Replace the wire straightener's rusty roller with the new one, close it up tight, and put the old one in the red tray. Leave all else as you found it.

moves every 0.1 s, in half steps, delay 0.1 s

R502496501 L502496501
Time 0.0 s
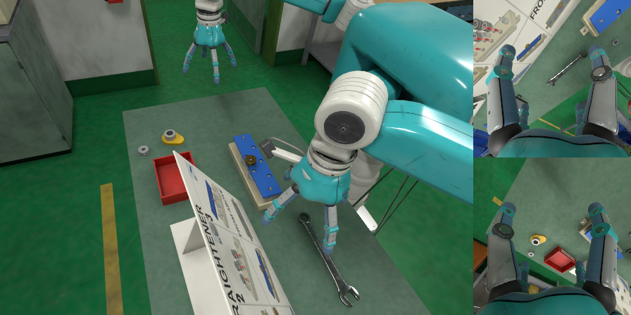C548 R487606432500600499532499405126t500427623i572500623m500572623r428500623e522564495 L536601311500600500468500595126t500573623i573500623m500427623r427500623e602558285

B503500505
B510500519
R499500497 L501500498 B518501537
B526502552
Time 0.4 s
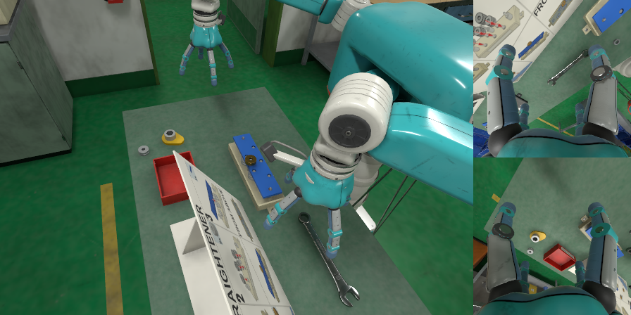C548 R483606423500600499538499407126t500427623i572500623m500572623r428500623e514564488 L539601306500600500463500593126t500573623i573500623m500427623r427500623e606558283

R499500495 L500502496 B531503558
L501498498 B532505556
B530507545
B524510525
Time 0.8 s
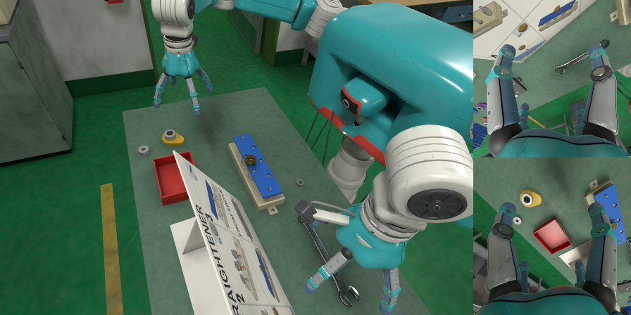C548 R472606387501600500556499417126t500427623i572500623m500572623r428500623e488564458 L551601285500600500444500583126t500573623i573500623m500427623r427500623e622558277

R501496505 L500496504 B516511506
L500494507 B507513489
hold
hold
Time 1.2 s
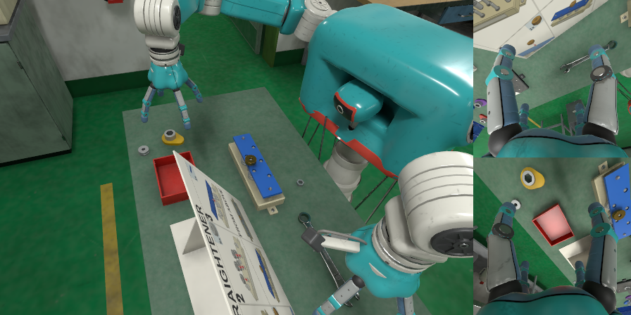C548 R469606385501600500557499418126t500427623i572500623m500572623r428500623e485564455 L549601283500600500443500582126t500573623i573500623m500427623r427500623e620558275

R503498499
hold
hold
hold
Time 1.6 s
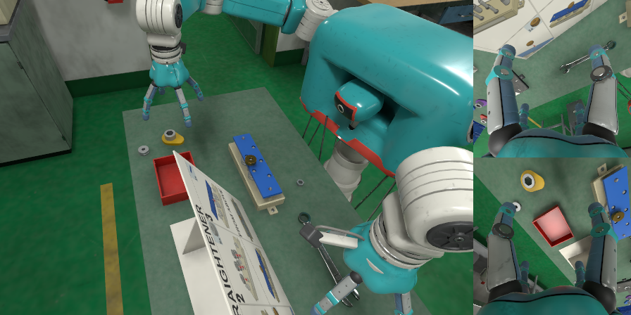C548 R469606385501600500557499418126t500427623i572500623m500572623r428500623e485564455 L549601283501600500443500582126t500573623i573500623m500427623r427500623e620558276

hold
hold
B500500500
Ri502500499r498500499
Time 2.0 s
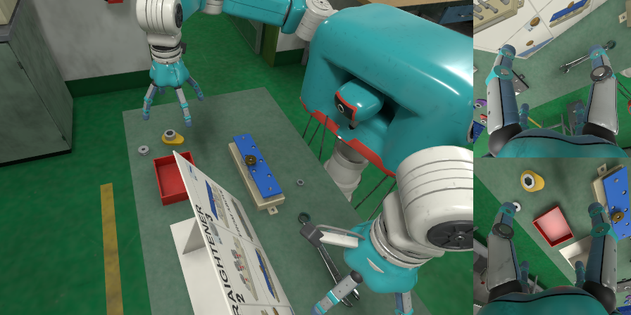C548 R469606385501600500557499418126t500427623i572500623m500572623r428500623e485564455 L549601283501600500443500582126t500573623i573500623m500427623r427500623e620558276

Ri509500496r491500496
Ri512500494r488500494
Ri519500488r481500488
Ri515500490r485500490
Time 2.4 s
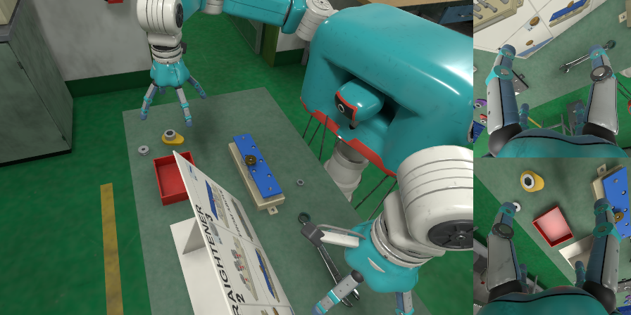C548 R469606385501600500557499418126t500427623i584500618m500572623r416500618e485564455 L549601283501600500443500582126t500573623i573500623m500427623r427500623e620558276

Ri511500492r489500492
Ri506500495r494500495
hold
Rt500501500i502500498m500499500r498500498 Lt500499500i499500500m500501500r501500500
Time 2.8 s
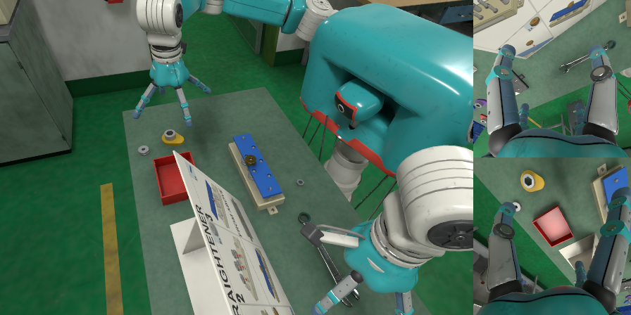C548 R469606385501600500557499418126t500427623i595500609m500572623r405500609e485564455 L549601283501600500443500582126t500573623i573500623m500427623r427500623e620558276

R506500517500502500500t500509500m500491500 L497500517500510500500t500491500i491500500m500509500r509500500
R511506541500504500500t500512500m500488500 L489506540500524500500t500488500i488500500m500512500r512500500
R517514567500508500500t500511500m500489500 L483510562500538500500t500489500i489500500m500511500r511500500
R524520587500512500500t500508499m500490499 L478514578500550500500t500492500i489500500m500511500r511500500
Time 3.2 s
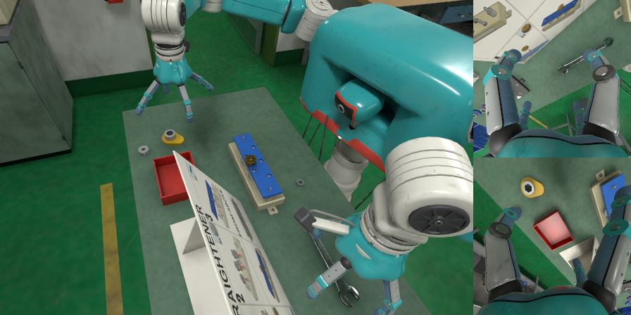C548 R471608393500600500554500416109t500439623i596500608m500561624r404500608e485565464 L547603290501600500458500591109t500561623i561500623m500439623r439500623e616559276

R527522598500512500500t500506500m500489500 L475516583500554500500t500494500i489500500m500511500r511500500
R528522604500512500500t500505500m500489500 L474516585499554502500t500495500i489500500m500511500r511500500
R528524604500514500500t500506500m500488500 L474518585499554502500t500495500i489500500m500511500r511500500
R529524602500514500500t500507500m500489500 L475516583502554501500t500494500i489500500m500511500r511500500
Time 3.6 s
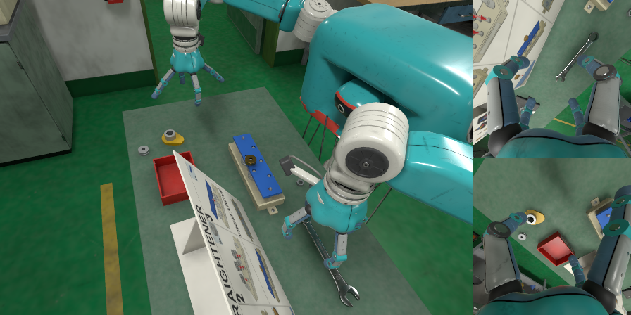C548 R476614415500600499546500411089t500446623i596500608m500549623r404500608e489565487 L540607308500600499498501600090t500554624i549500623m500451623r451500623e606561280

R527522598501512498500t500508500m500489500 L475516583502554501500t500492500i489500500m500511500r511500500
R526522596501512498500t500508500m500488500 L474516585500554500500t500491500i488500500m500512500r512500500
R521518579500510500500t500508500m500488500 L474516585500554500500t500491500i488500500m500512500r512500500e444504537
R517512558502506501500t500507500m500487500 L474518585500554500500t500492500i488500500m500512500r512500500
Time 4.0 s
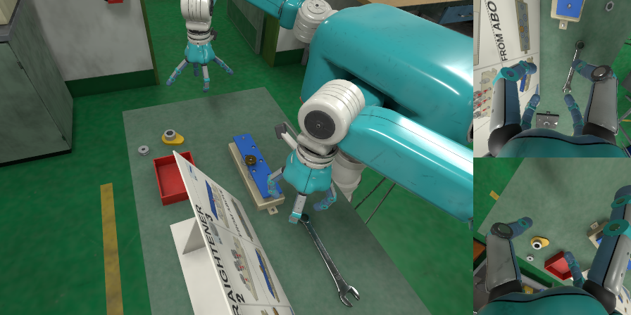C548 R481619435500600499537499407066t500456623i596500608m500535624r404500608e499564506 L534611327500600500539500592067t500544624i536500624m500464624r464500624e594563287

R511504534502504501500t500511500m500494500 L475518583500554500500t500488500i494500500m500506500r506500500
R504500514t500512500m500494500 L474518582502554501500t500488500i495500500m500505500r505500500
Rt500512500 L473516584502554501500t500493499i498500499m500503499r503500499
Rt500504499m500491498 L475516583500554500500t500490497i483500494m500517494r517500494
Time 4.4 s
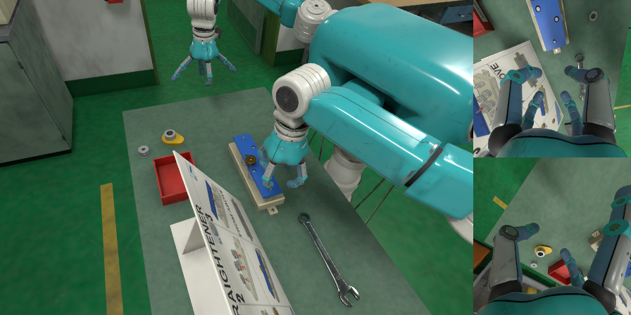C548 R482620440499600500536500407047t500467623i596500608m500528624r404500608e502563510 L529616342500600500569500572048t500532624i529500624m500471624r471500624e584566294

Rt500514494i497500503m500476489r503500503 L474516585499554502500t500496500i499500500m500501500r501500500
R502498501t500504499i500500501m500495498r500500501 L474518585501554503500t500492498i490500497m500510497r510500497
Rt500511497i497500503m500489495r503500503 L475518583502554501500t500500501i507500502m500493502r493500502
Rt500497503i501500499m500513505r499500499 L475516580500552500500
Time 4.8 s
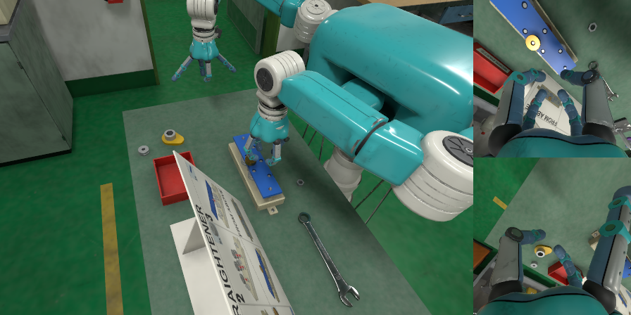C548 R483620440499600500536500407023t500478621i595500610m500514619r405500610e502563510 L522620363500600500594500533031t500525622i521500621m500480621r480500621e571569311

L478514570500546500500
L485510554500536500500i503500501
L493506533502522501500
Ri502500498r498500498 L496500514
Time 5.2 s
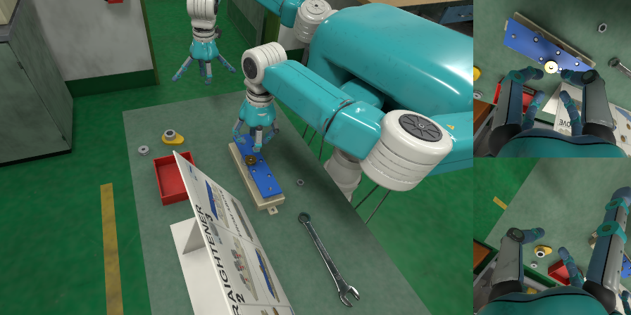C548 R483620440499600500536500407036t500475623i595500610m500525623r405500610e502563510 L518623375501600500600499506040t500527623i527500623m500473623r473500623e566571322

hold
L502498501499500502500
hold
hold
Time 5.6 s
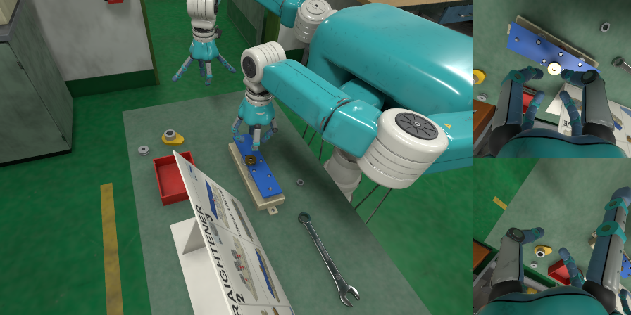C548 R483620440500600500536500407037t500475623i594500610m500525623r406500610e502563510 L517623375500600500600500505040t500527623i527500623m500473623r473500623e566571322

Ri503500497
hold
R502494501 L502494501
hold
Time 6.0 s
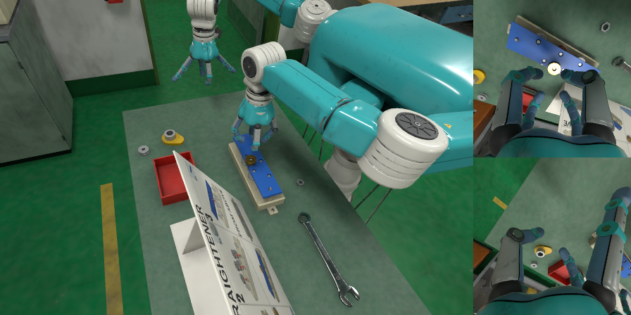C548 R483620440500600500536500407037t500475623i594500610m500525623r406500610e502563510 L517623375500600500600500505040t500527623i527500623m500473623r473500623e566571322

R501496503i502500498
hold
R502498501
L503502499
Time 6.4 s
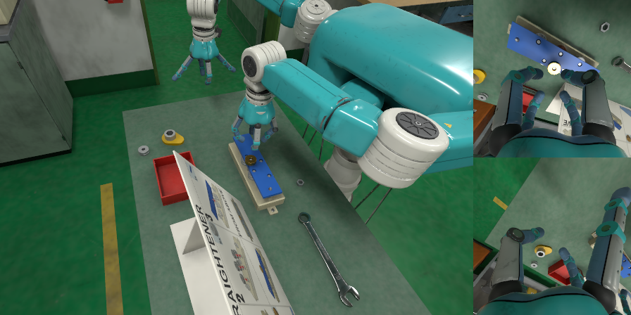C548 R483620440499600500536500407037t500475623i594500610m500525623r406500610e502563510 L517623375500600500600500505040t500527623i527500623m500473623r473500623e566571322

L504522498500506500500
L503542495500510500500
L503552495500514500500
L502552497500514500500
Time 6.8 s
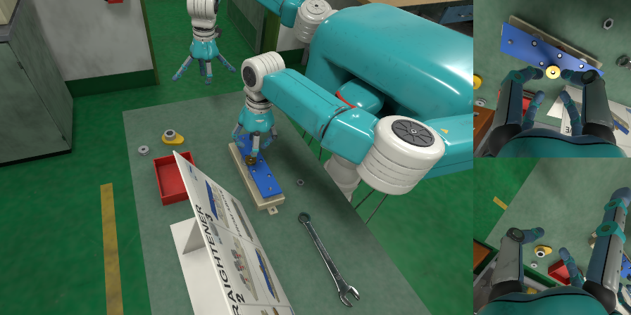C548 R483620440500600500536500407037t500475623i594500611m500525623r406500610e502563510 L518631374500600500600500499040t500527623i527500623m500473623r473500623e566576321

L502542497
L501532498500502500500t500495500i495500500m500504500r504500500
L503530499t500492500i492500500m500508500r508500500
L502524501t500490497i486500495m500514495r514500495
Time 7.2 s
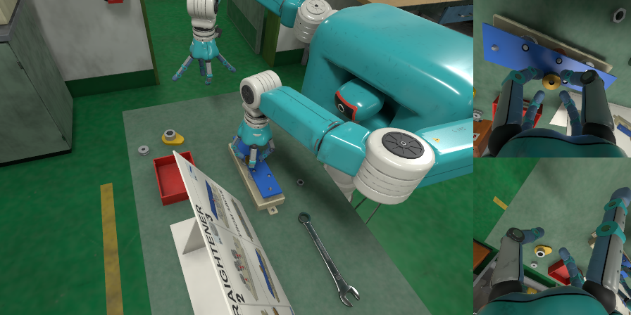C548 R483620440499600500536500407037t500475623i594500611m500525623r406500610e502563510 L518640374500600500600500495034t500523623i524500623m500476623r476500623e566580321

L500512500t500497500i497500500m500502500r502500500
Li499500500m500501500r500500501
L502500501t500486494i480500490m500520491r519500491
Lt500474483i464500474m500536475r536500475
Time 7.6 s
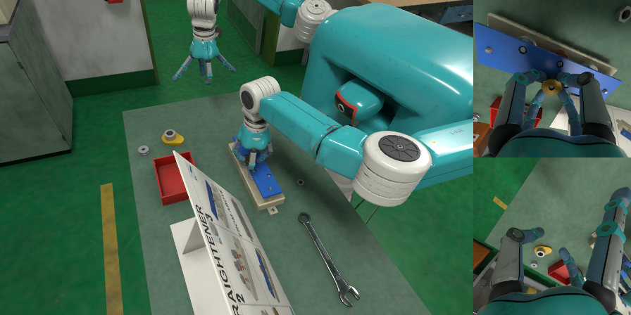C548 R483620440499600500536500407037t500475623i594500611m500525623r406500610e502563510 L518642374500600500600500495026t500519623i520500622m500479622r480500622e566582321

L503498499500490500500t500475484i466500476m500534476r534500476
L503498499500450500500t500478486i469500479m500532479r531500479
L502498501500410500500i468500479m500532479
L500496500500394500500t500476484i465500474m500535474r534500475
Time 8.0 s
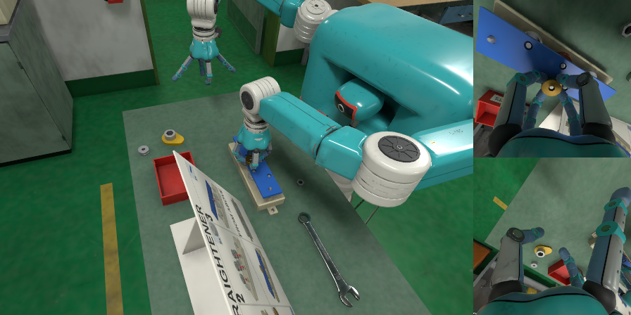C548 R483620440500600500536500407037t500475623i594500611m500525623r406500610e502563510 L518642374500600500595500531024t500518622i519500622m500480622r481500622e566581321

L501496498501390498500t500473481i462500470m500538470r537500470
L503496499501388498500t500472479i461500467m500539467r538500467
L503496499498388499500r538500468
L503496499498390499500m500539468
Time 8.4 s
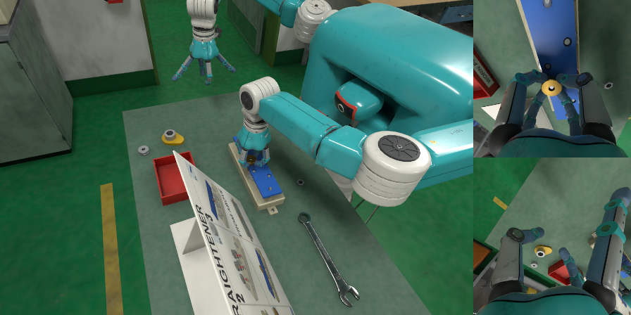C548 R483620440500600500536500407037t500475623i594500611m500525623r406500610e502563510 L518642374500600500542500591023t500517622i519500622m500481621r482500621e566581321

L503496499500388500500
L503496499500390500500t500471479i460500466m500540467r538500467
L504496498500390500500
L504496498501390498500
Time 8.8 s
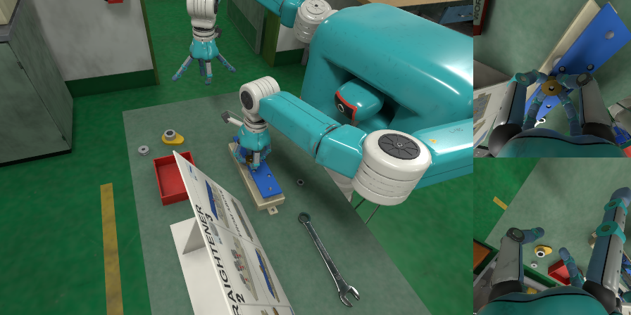C548 R482620440500600500536500407037t500475623i594500611m500525623r406500610e502563510 L518642374500600500460500592023t500517622i519500622m500481621r482500621e566581321

L504496498501390498500
L504496500498390499500
L504496500498388499500
L504496500501388498500
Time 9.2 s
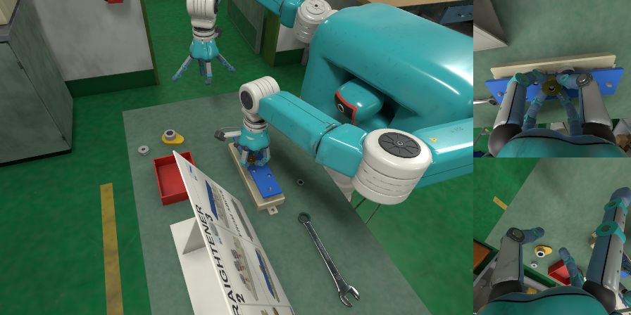C548 R482620440500600500536500407037t500475623i594500611m500525623r406500610e502563510 L517642374500600500405500532023t500517622i518500621m500481621r482500621e566580321

L504496500501390498500
L504496500501388498500
L504496500500388500500i461500467m500539467r538500468
L504496500500390500500
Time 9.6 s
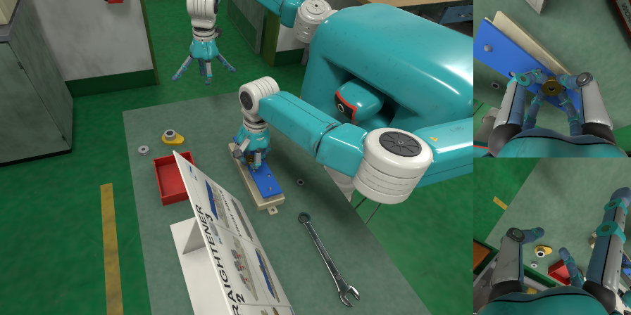C548 R483620440500600500536500407037t500475623i594500611m500525623r406500610e502563510 L517642374500600500413500451023t500517622i518500621m500481621r482500621e566579321

L504496500499390497500
L503496502501392498500
L503496502500388500500
L503496502500390500500
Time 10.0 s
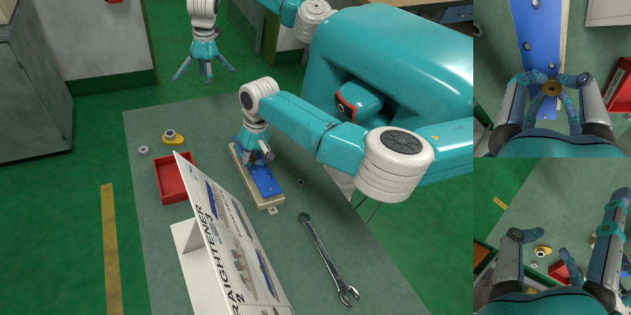C548 R483620440500600500536500407037t500475623i594500611m500525623r406500610e502563510 L518642374500600500479500402023t500517621i518500621m500481621r481500621e566579321

L503496502500400500500t500479487i470500480m500531480r530500480e501502498
L503496502500438500500t500493497i490500496m500510496r510500496
L503496502501476498500t500501500i501500500m500499500r499500500
Lt500502500i502500500m500498500r498500500
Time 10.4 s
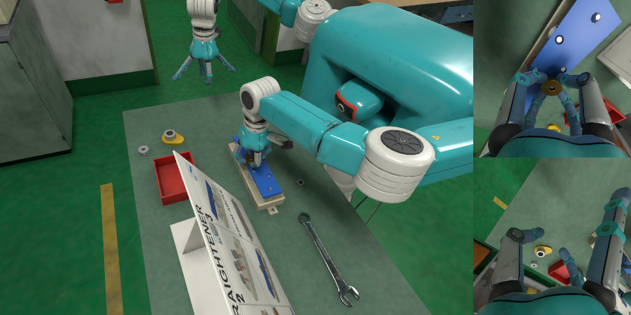C548 R483620440499600500536500407037t500475623i594500611m500525623r406500610e502562510 L518642374500600500527500404026t500519622i519500622m500479622r480500622e566579321

L502498501500514500500t500503500i503500500m500498500r498500500
L502498501499554502500t500503500i503500500m500497500r497500500
L502498501499592502500t500503500i503500500
L502498501500608500500r498500499
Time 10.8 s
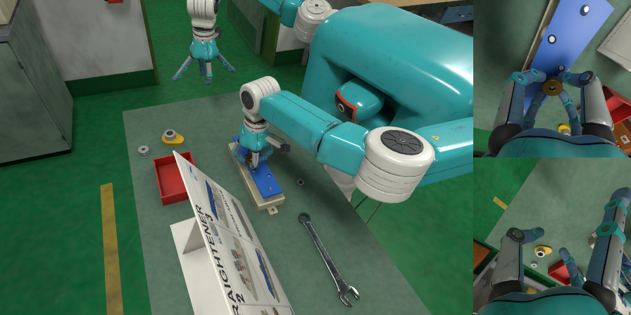C548 R483620440500600500536500407037t500475623i594500611m500525623r406500610e502562510 L518642374500600500490500401033t500523622i523500622m500476622r476500622e566579321

L500498500500610500500t500502500i502500500r498500500
L500496500500610500500t500503500i503500500m500498500
L502496501502610501500t500503501i503500501m500498501r498500501
L502498501502612501500m500498501r498500501
